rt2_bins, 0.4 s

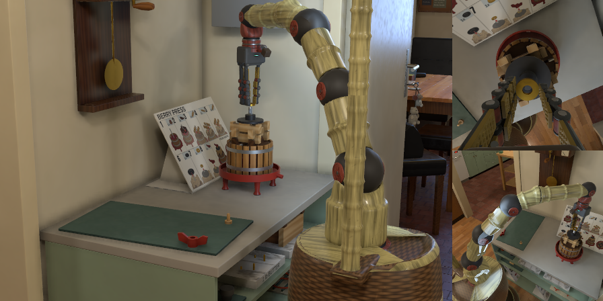R 589 -429 318, 0 0 -100, -34 -94 0, 34. Base. Camera -570 1663 715, 50 -83 -24, -86 -52 0

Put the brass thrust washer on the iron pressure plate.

0 128 128 122 128 128 128 252 128 128 128
